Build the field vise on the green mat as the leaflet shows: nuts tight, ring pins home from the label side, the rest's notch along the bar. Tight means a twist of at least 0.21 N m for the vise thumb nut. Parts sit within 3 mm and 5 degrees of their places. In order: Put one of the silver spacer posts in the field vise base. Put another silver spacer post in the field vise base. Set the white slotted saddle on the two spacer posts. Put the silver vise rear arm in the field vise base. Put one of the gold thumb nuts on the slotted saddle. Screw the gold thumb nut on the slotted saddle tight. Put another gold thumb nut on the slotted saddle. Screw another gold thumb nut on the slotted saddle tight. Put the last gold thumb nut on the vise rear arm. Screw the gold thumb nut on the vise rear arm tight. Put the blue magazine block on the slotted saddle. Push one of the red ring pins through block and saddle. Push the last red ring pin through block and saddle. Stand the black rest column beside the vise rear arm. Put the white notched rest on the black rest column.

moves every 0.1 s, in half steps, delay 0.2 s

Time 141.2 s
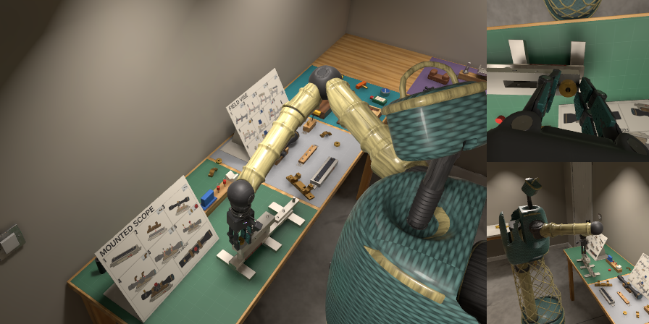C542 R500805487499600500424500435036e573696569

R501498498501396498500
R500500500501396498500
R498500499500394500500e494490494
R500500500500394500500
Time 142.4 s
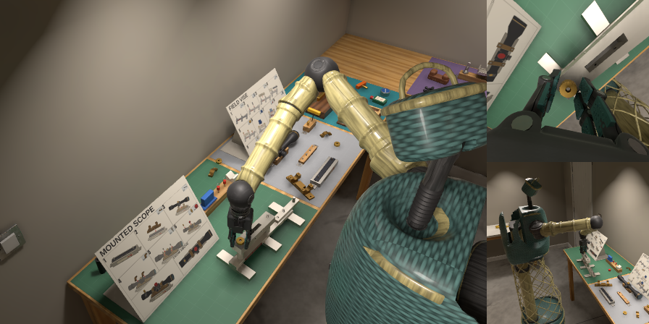C542 R500805487499600500600501503036e568686565

R499500497501396498500e495490497
R499498497500394500500
R500500500500394500500
R500500500500396500500e494488494
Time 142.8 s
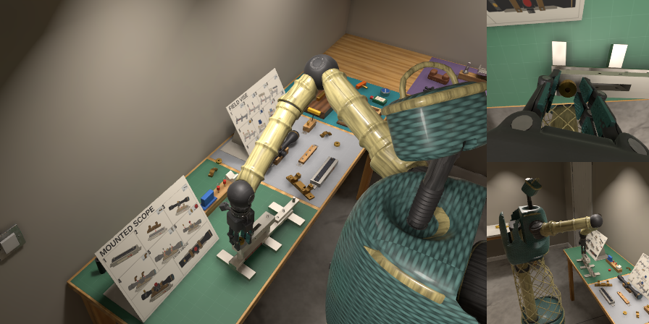C542 R500805487499600500575500566036e567684565

R500500500501396498500
R498498499501396498500e494490494
R498498499500394500500
R501500498500402500500
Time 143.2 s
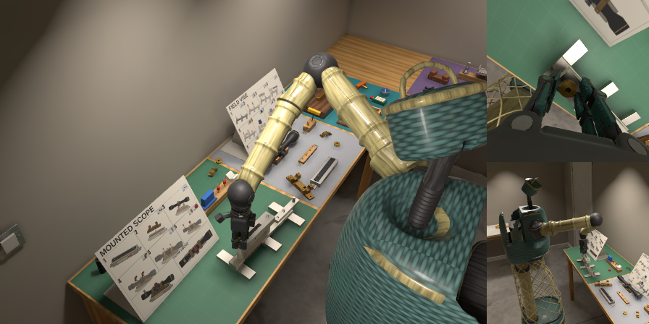C542 R500805487500600500497500600036e565680563

R501500498500438500500
hold
hold
R500500500500500500463
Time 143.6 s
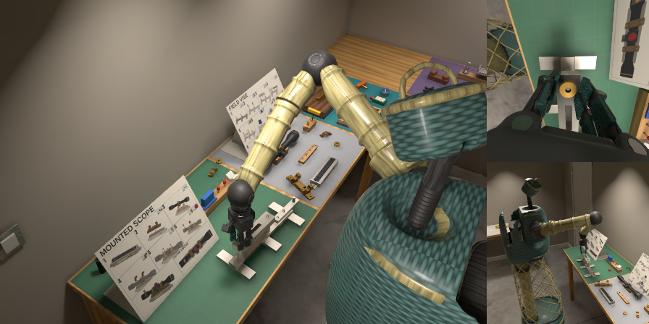C542 R500805487499600500443500582036e565679562

hold
hold
hold
R501498498500502500500
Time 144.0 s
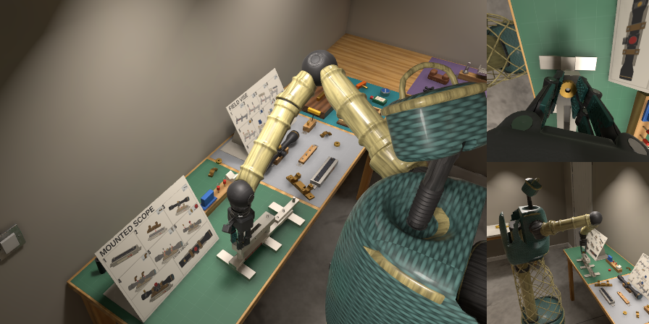C542 R500805487499600500443500582024e565679562

R501498498500516500500
R501498498500534500500
R501498498500562500500e504512505
R501498498500588500500
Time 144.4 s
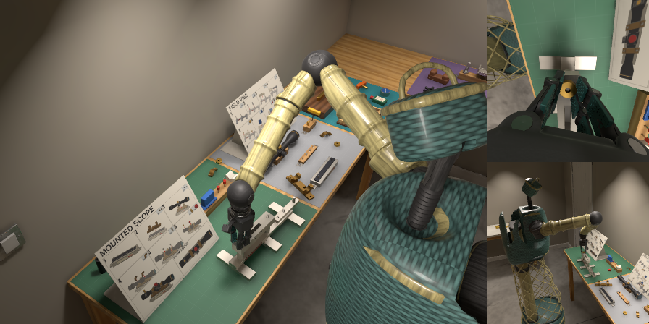C542 R500805487499600500447500585024e565679562

R501498498500600500500
R501498498500600500500e506512506
R501498498500602500500
R501498498500604500500
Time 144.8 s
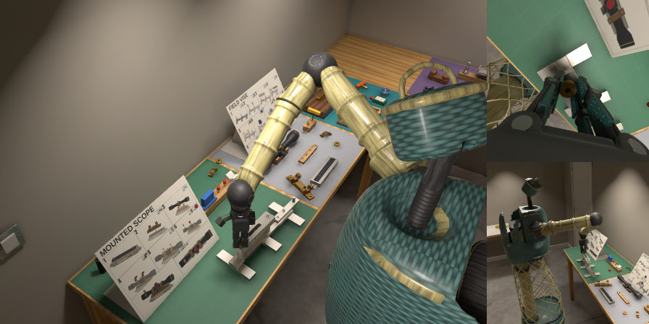C542 R500805487500600500502500600024e566681563

R501498498500606500500e506514506
R501498498500606500500
R501498498500606500500
R501498498500606500500e506516506
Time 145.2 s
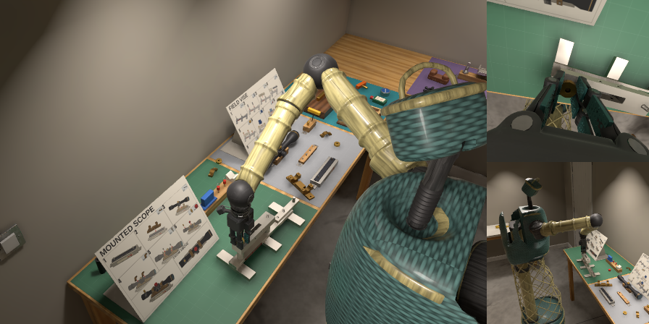C542 R500805487500600500578500562024e567684565

R501498498500606500500
R501498498500606500500
R501498498500604500500e508516506
R500498500502604501500
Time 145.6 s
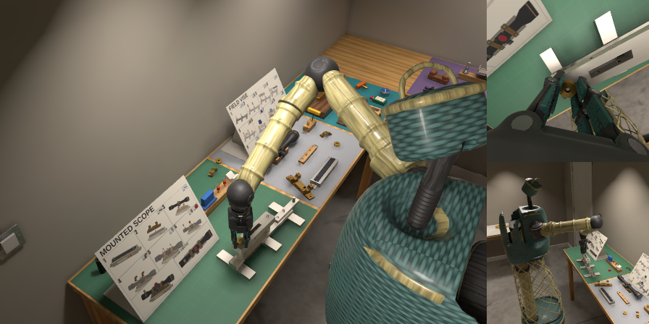C542 R500805487500600500600500498024e568686566

R500498500502606501500
R500498500502606501500e508516506
R500498500502606501500
R500498500502606501500
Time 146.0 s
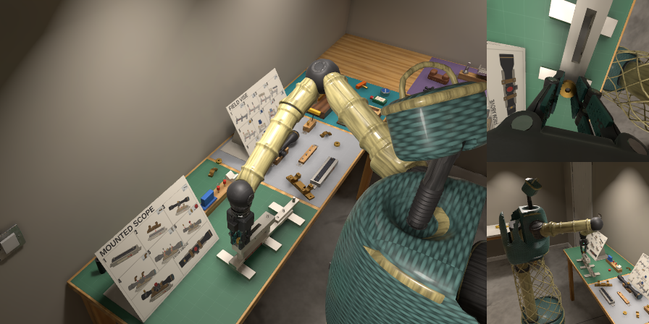C542 R500805487500600500562500421023e570690567

R500498500502606501500
R500498500502606501500e510516507
R500496500502606501500
R500496500502606501500
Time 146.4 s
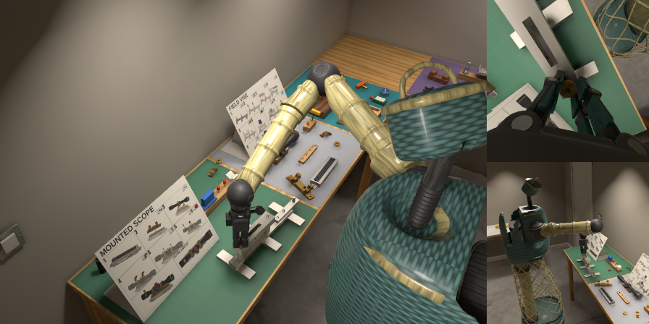C542 R500805487500600500487500401023e572694568

R500496500502606501500
R500496500502604501500e507518504
R500496500502604501500
R500496500502606501500
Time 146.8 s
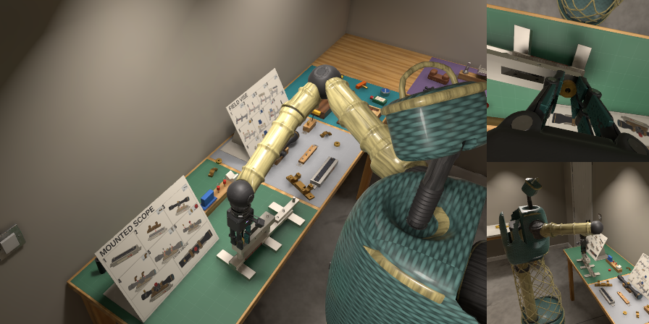C542 R500805487500600500421500439023e573697569

R500496500502606501500
R500496500502602501500e505514503
R500496500500570500500
R500496500500530500500
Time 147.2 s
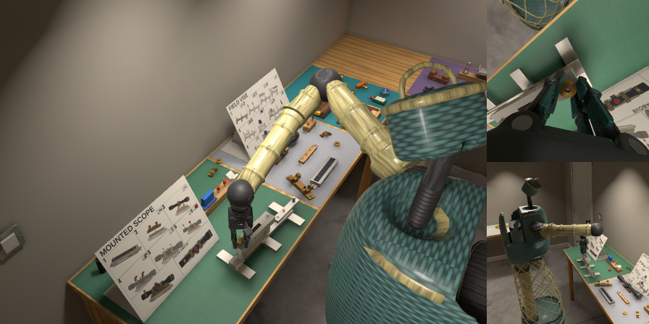C542 R500805487500600500400500504023e574699570

hold
hold
R500496500500496500513
R500496500500492500500
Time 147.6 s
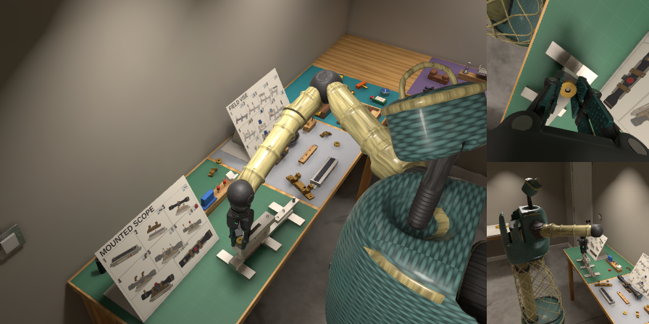C542 R500805487500600500406500535023e574701570

R500496500500482500500
R501500498500466500500
R501500498500436500500e498492499
R501500498500408500500
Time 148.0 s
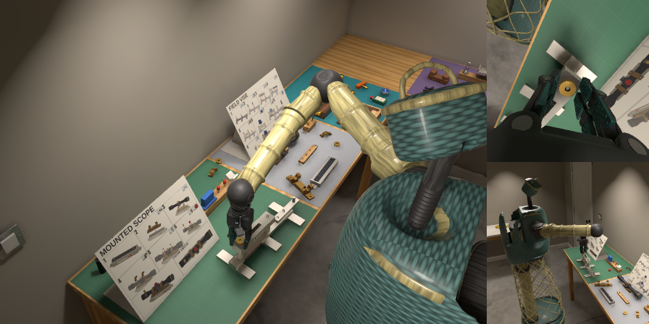C542 R500805487500600500403500525037e574700570

R501500498500396500500e495484497
R500500500500396500500
R498500499500396500500e495484497
R499500497503394499500
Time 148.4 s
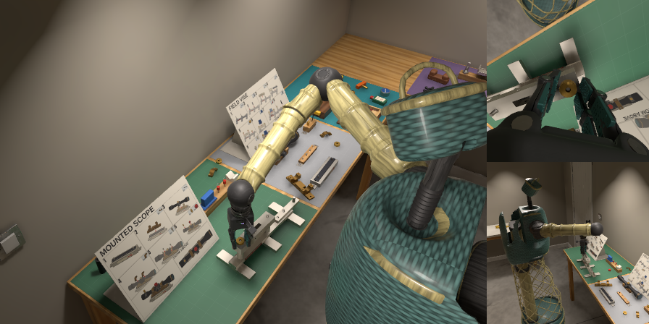C542 R501805487499600500405499469037e574698570

R501498498503394499500e491486495
R500498500500394500500
R500500500498396499500
R500500500500396500500e494486494
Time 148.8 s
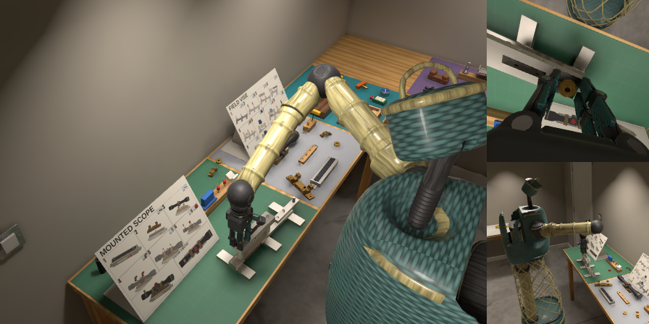C542 R500805487499600501455500410037e572694568

R498498499500394500500
R501498498501394498500e495488497
R501498498500396500500
R501500498500396500500
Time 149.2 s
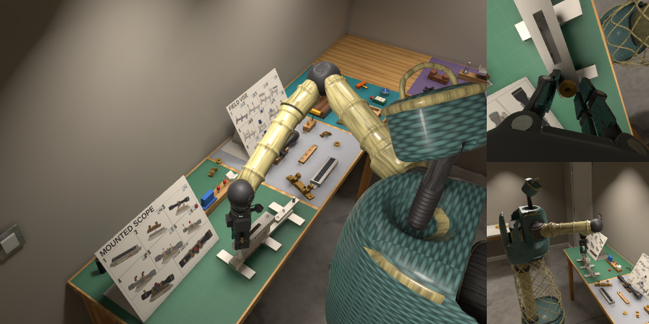C542 R500805487499600500541500409037e570690567

R498500499500394500500e492486494
R498500499500394500500
R500500500500394500500
R501498498500396500500e496488495
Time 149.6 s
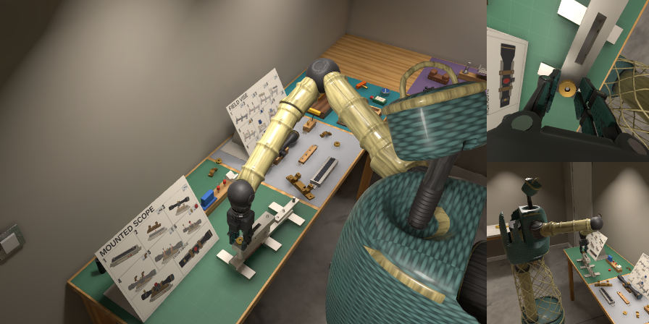C542 R500805487499600500590501456037e569688566

R501498498501396498500
R500500500501394498500
R498500499500396500500e494488494
R499500497500396500500
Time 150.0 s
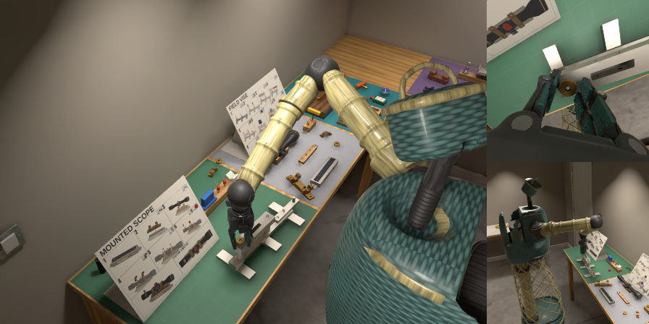C542 R501805487500600500591500542037e567684565

R500500500500396500500e494490494
R500498500500394500500
R500498500500394500500e497490496
R500498500500394500500
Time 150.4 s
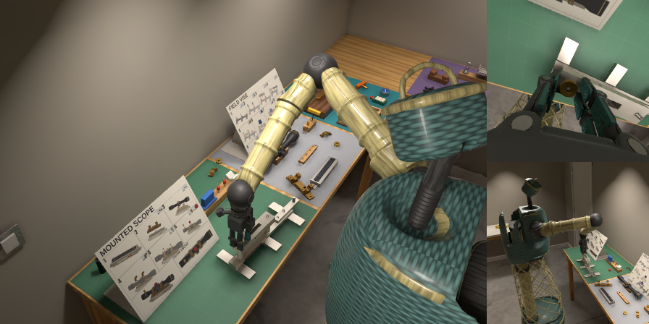C542 R500805487500600500544500590037e566682564

R501500498500396500500
R501500498500402500500e494492494
R501500498500438500500
hold
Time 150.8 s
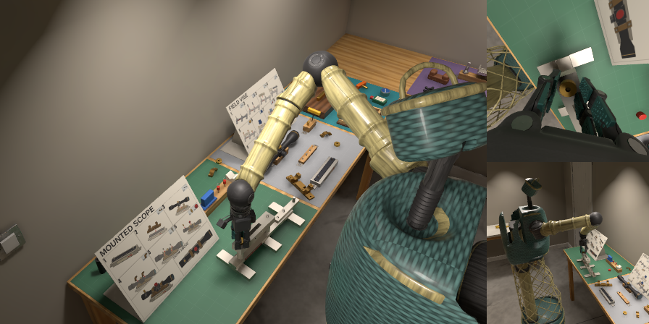C542 R500805487499600500467500594037e565679563

hold
R498500499502500501463
hold
hold
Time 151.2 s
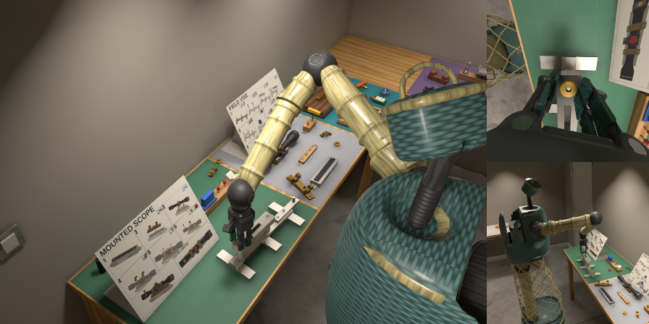C542 R501805487499600500443500582037e565679562

hold
hold
hold
R501498498498504499500
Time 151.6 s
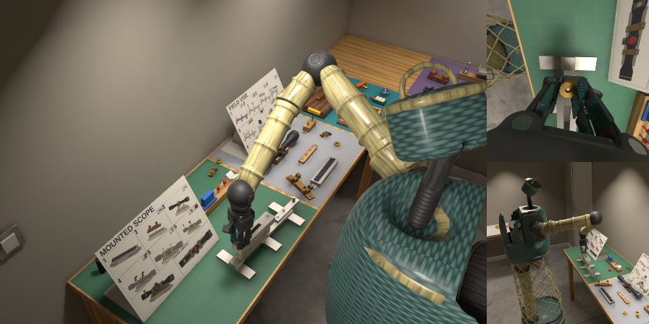C542 R500805487499600500443499582024e565679562

R501498498500516500500
R501498498500534500500
R501498498500562500500
R501498498500586500500e506512506
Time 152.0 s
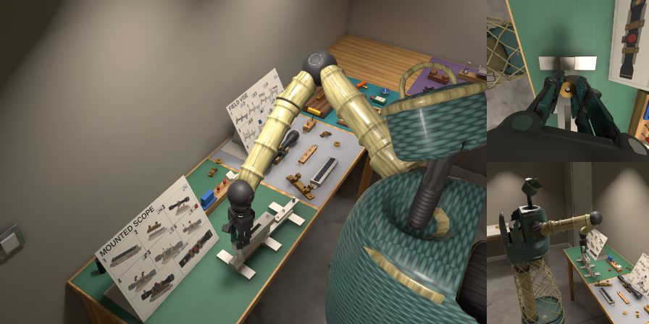C542 R500805487499600500450500586023e565679562

R501498498500598500500
R501498498500602500500
R501498498500604500500
R501498498500604500500e510516510
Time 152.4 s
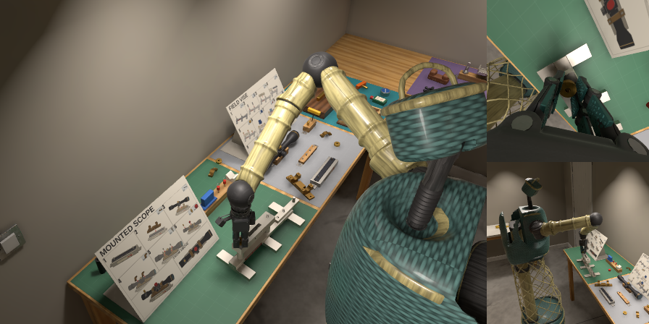C542 R500805487499600500512500599023e566681563

R501498498500604500500
R501498498500606500500
R501498498499606502500
R501498498499606502500e511514508
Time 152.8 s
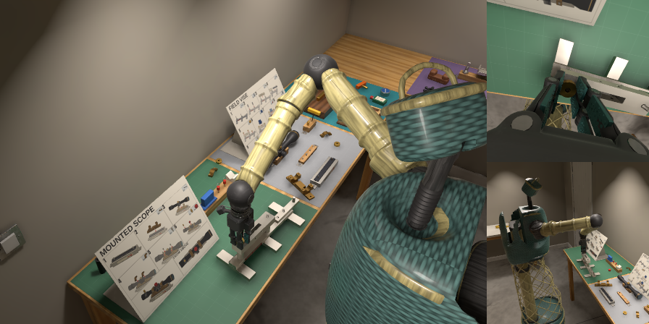C542 R500805487500600500578500562023e567684565

R501498498499604502500
R501498498499604502500
R501498498499606502500e511516508
R500498500499606502500
